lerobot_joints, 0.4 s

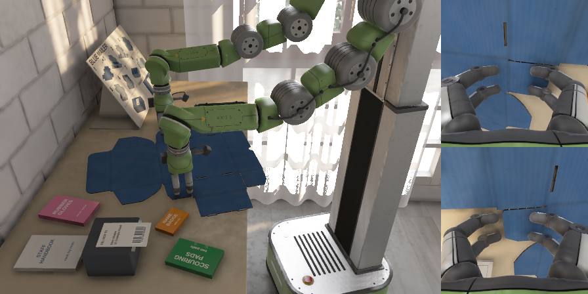R joints 1 26 36 25 154 107 54, 625 -174 5, -1 14 -99, -1 99 14, 46, tips 18 -31 131, 18 31 130, -18 31 130, -18 -31 130. L joints 1 28 21 45 54 -116 -51, 620 138 15, 0 -27 -96, -1 96 -27, 46, tips 18 31 131, 18 -31 130, -18 -31 130, -18 31 130. Torso joints 756. Base. Camera 698 1084 754, -17 -82 -55, -98 22 -2
{"right_j1.pos": 1.2, "right_j2.pos": 26.3, "right_j3.pos": 35.8, "right_j4.pos": 25.4, "right_j5.pos": 154.2, "right_j6.pos": 106.5, "right_j7.pos": 54.3, "right_grip.pos": 36, "right_thumb_x.pos": 18.4, "right_thumb_y.pos": -30.8, "right_thumb_z.pos": 130.8, "right_index_x.pos": 18.4, "right_index_y.pos": 30.8, "right_index_z.pos": 130.5, "right_middle_x.pos": -18.4, "right_middle_y.pos": 30.8, "right_middle_z.pos": 130.5, "right_ring_x.pos": -18.4, "right_ring_y.pos": -30.8, "right_ring_z.pos": 130.5, "left_j1.pos": 0.9, "left_j2.pos": 28.1, "left_j3.pos": 21.1, "left_j4.pos": 45.2, "left_j5.pos": 54.3, "left_j6.pos": -115.9, "left_j7.pos": -50.8, "left_grip.pos": 36, "left_thumb_x.pos": 18.4, "left_thumb_y.pos": 31.0, "left_thumb_z.pos": 130.7, "left_index_x.pos": 18.4, "left_index_y.pos": -31.0, "left_index_z.pos": 130.3, "left_middle_x.pos": -18.4, "left_middle_y.pos": -31.0, "left_middle_z.pos": 130.3, "left_ring_x.pos": -18.4, "left_ring_y.pos": 31.0, "left_ring_z.pos": 130.3, "t1.pos": 756.3, "forward.pos": 0.0, "left.pos": 0.0, "turn_left.pos": 0.0}

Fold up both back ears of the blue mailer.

{"right_j1.pos": 1.1, "right_j2.pos": 26.7, "right_j3.pos": 35.1, "right_j4.pos": 24.9, "right_j5.pos": 154.9, "right_j6.pos": 104.9, "right_j7.pos": 55.0, "right_grip.pos": 37, "right_thumb_x.pos": 18.4, "right_thumb_y.pos": -30.8, "right_thumb_z.pos": 131.1, "right_index_x.pos": 18.4, "right_index_y.pos": 30.2, "right_index_z.pos": 130.3, "right_middle_x.pos": -18.4, "right_middle_y.pos": 30.2, "right_middle_z.pos": 130.3, "right_ring_x.pos": -18.4, "right_ring_y.pos": -30.2, "right_ring_z.pos": 130.3, "left_j1.pos": 4.6, "left_j2.pos": 28.5, "left_j3.pos": 21.3, "left_j4.pos": 44.7, "left_j5.pos": 55.2, "left_j6.pos": -117.4, "left_j7.pos": -53.7, "left_grip.pos": 36, "left_thumb_x.pos": 18.4, "left_thumb_y.pos": 31.2, "left_thumb_z.pos": 131.2, "left_index_x.pos": 18.4, "left_index_y.pos": -30.8, "left_index_z.pos": 129.8, "left_middle_x.pos": -18.4, "left_middle_y.pos": -30.8, "left_middle_z.pos": 129.8, "left_ring_x.pos": -18.4, "left_ring_y.pos": 30.8, "left_ring_z.pos": 129.8, "t1.pos": 753.9, "forward.pos": -0.1, "left.pos": 0.0, "turn_left.pos": 0.0}
